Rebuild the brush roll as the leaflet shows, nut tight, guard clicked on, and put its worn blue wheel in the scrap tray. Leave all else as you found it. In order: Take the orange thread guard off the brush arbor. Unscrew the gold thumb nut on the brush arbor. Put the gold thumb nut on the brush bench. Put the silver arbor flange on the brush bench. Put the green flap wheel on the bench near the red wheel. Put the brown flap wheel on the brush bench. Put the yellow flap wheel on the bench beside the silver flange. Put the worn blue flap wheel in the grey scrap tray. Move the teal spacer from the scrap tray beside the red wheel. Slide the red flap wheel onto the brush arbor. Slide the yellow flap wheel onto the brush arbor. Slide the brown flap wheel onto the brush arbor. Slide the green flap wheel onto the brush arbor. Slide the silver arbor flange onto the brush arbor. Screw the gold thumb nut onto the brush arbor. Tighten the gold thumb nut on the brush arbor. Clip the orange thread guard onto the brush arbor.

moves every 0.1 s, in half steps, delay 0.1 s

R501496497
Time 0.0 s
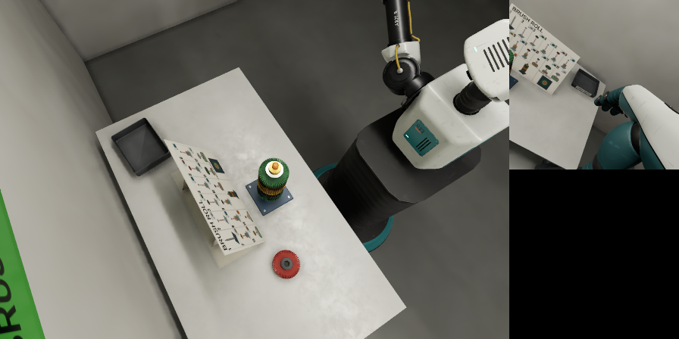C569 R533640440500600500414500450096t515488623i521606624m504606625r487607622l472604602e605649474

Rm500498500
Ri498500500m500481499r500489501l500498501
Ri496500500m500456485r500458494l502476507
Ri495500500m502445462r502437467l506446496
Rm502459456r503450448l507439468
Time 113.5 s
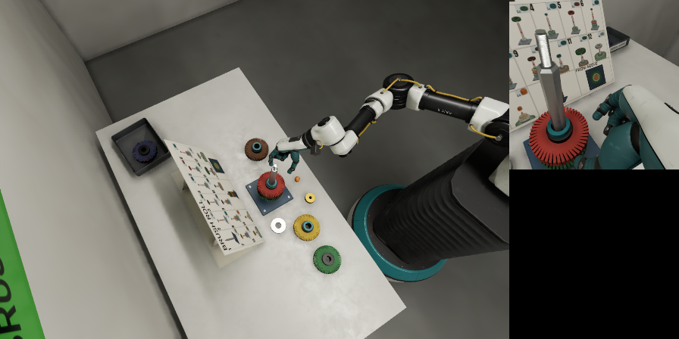C569 R530747350479587455409500541035t515512624i515581625m506543574r490540565l479540559e629714409

R575498428500510500500
R574504416500500500500
R568510410500492500500
R561518406499484498500
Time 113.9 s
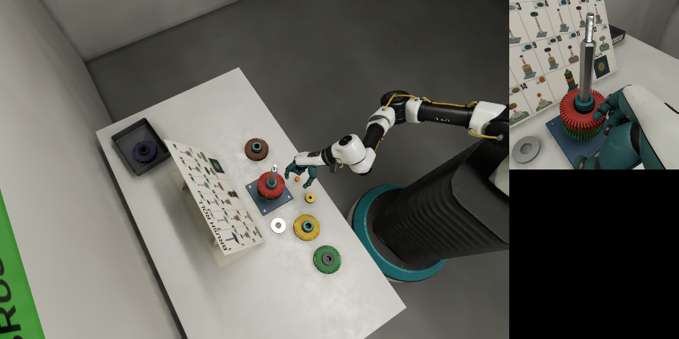C569 R544747336476587456411499546035t515512624i515581625m506543574r490540566l478539559e633728402

R556526402499478498500
R545536404500474500500
R537546407500470500500
R524558420500470500500
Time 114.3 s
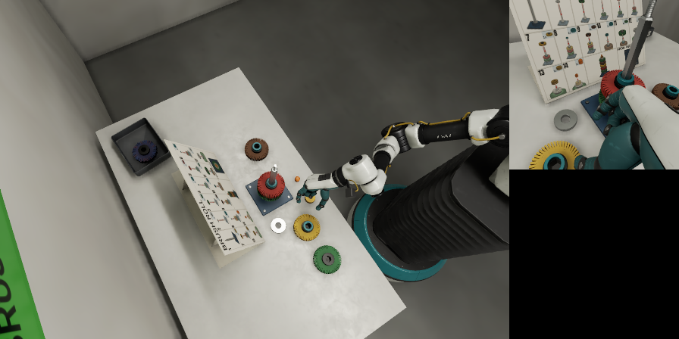C569 R554754317484587453405500532035t515512624i515581625m506543574r490540566l478539559e640747381

R515568435500474500500
R507564460500484500500
R503550479
R503526493
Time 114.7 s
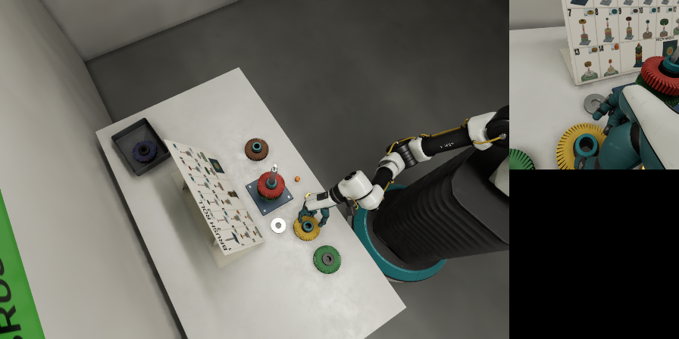C569 R556767305492587451402501518035t515512624i515581625m506543574r490540566l478539559e646755368

hold
R503496501
hold
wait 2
R502514499
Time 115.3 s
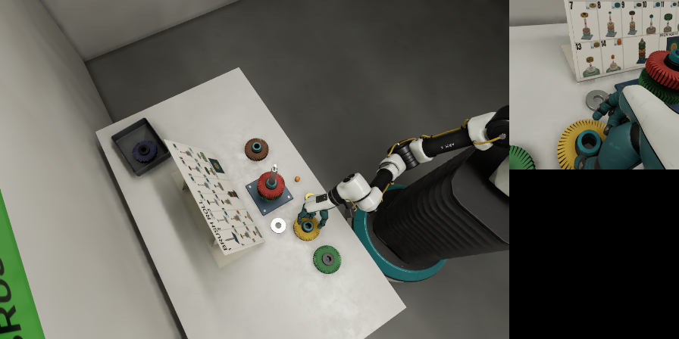C569 R556770305492587451402501518035t515512624i515581625m506543574r490540566l478539559e648755367

R503530501
R503540501
R503534501
R503522501
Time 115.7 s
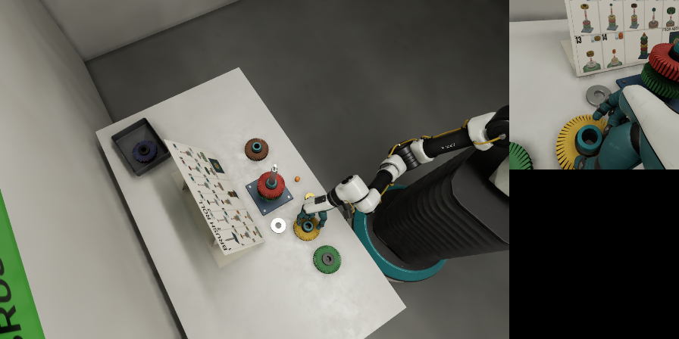C569 R556775305492587451402501518035t515512624i515581625m506543574r490540566l478539559e650756367

hold
hold
Rt499506500i500494500
Rt499512500i500488500
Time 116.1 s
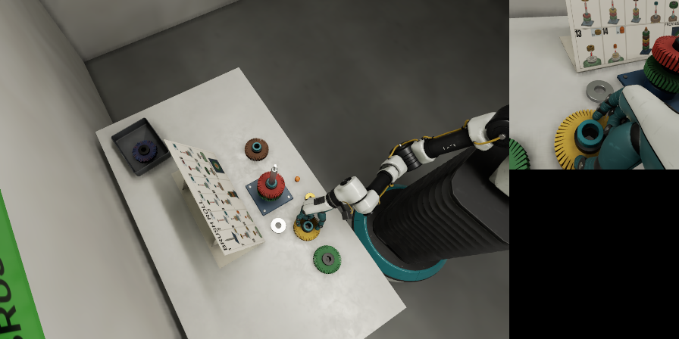C569 R556778305491587451402500518035t516512624i515581625m506543574r490540566l478539559e651757367

Ri500488500
Rt499511500i500488500
Rt500502499i501496499
Rt500509498i501489497m500500498r500500498l501500498
Rt501516496i502482495m500500497r500500497
Rt501519496i502481495m500500497l501500497
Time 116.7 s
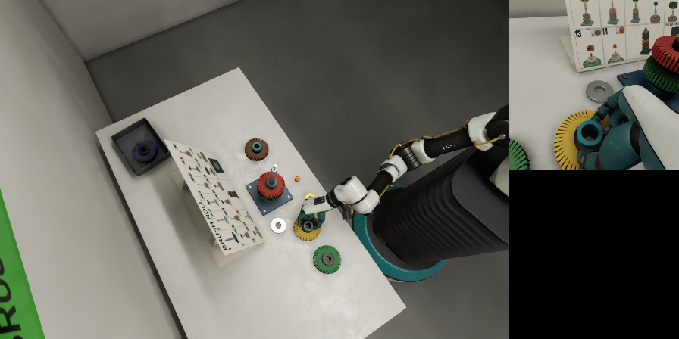C569 R556778305491587451402500518023t516520624i515573625m506543573r490540565l479539558e651757367

Ri503480495m500500497r500500497
R502492499t501519496m500500497r500500497l501500497
R502486499m500500497r500500497
R502472499t501516496i502483496m500500497r500500497l500500498
R502464499t501510498i501489498m500500497r500500497l500500498
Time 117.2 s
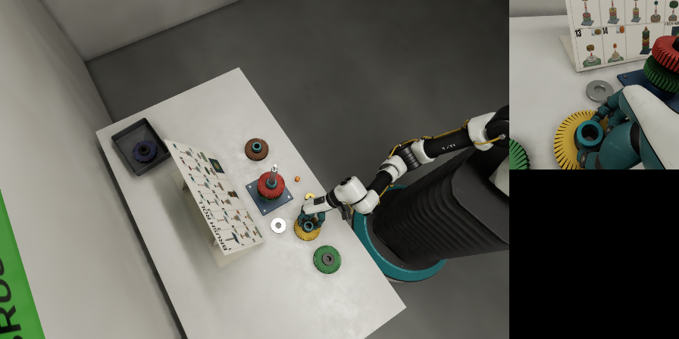C569 R556777305492587451402501518022t515520624i516572625m506543568r490540561l480539555e650757367

R503472501i500490498m500500497l500501498
R503486501m500500497r500501498
Rt501512498i501488498m500501498l500501499
Rt501514497i502486497r499501499l500501499
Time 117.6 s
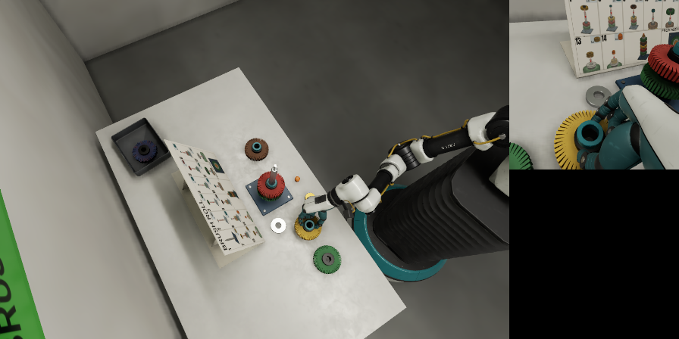C569 R556773305492587451402501518023t515519624i515572625m506543564r491540558l479540552e649756367

Rt501516497i502484497m500502499r499501499
R498484504t502519496i503482495l500501499
R490462511i503481495r500502499
R481432515t502519496
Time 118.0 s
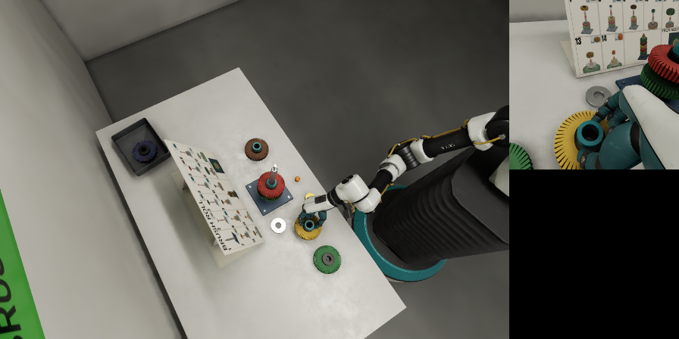C569 R556773305492587451402501518024t515520624i515572625m506545563r490541557l479541551e649756367

R473408517
R469390515500494500500
R470384512500490500500
R469380511500486500500
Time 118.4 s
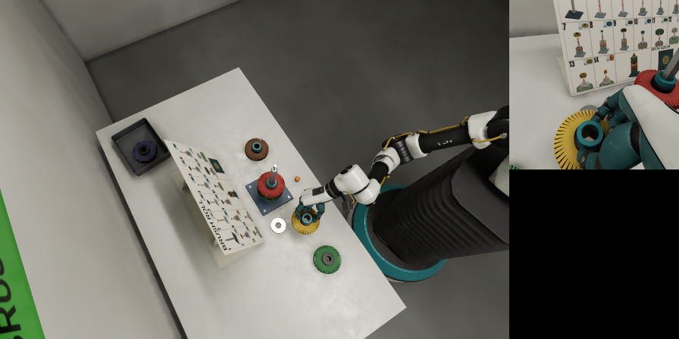C569 R550757308492587451401501517024t515520624i515572625m506545563r490543556l478541551e639749371

R470382510500484500500
R468380513501482502500
R466382517501480502500
R463384524500478500500
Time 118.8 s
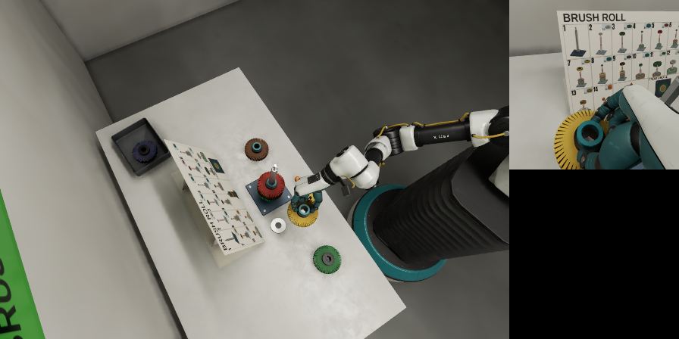C569 R544734310497587450400500506024t515520624i515572625m506545563r490543556l478541551e625737374

R460388531498478501500
R457392540498476501500
R454400551500476500500
R450412563500478500500
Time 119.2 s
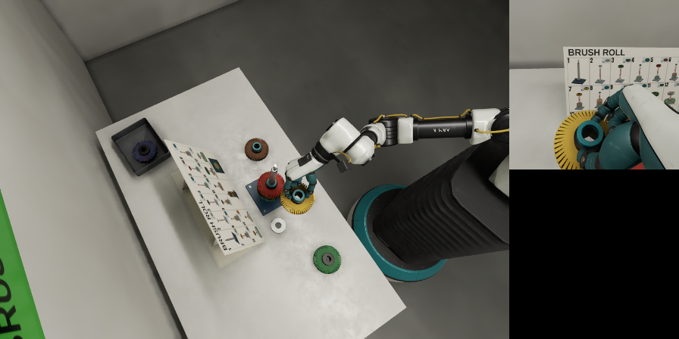C569 R536713317505587450400500490024t515520624i515572625m506545563r490543556l478541551e614721374

R448430574500480500500
R451456575498482501500
R457482573499486503500
R469508558501490502500
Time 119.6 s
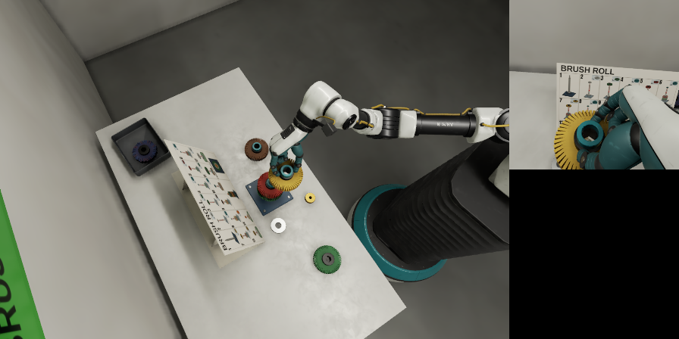C569 R526699331513586451403501475024t515520624i515572625m506545563r490543556l478541551e607705372

R482526535501492502500
R494526516
R500514507
R504500502
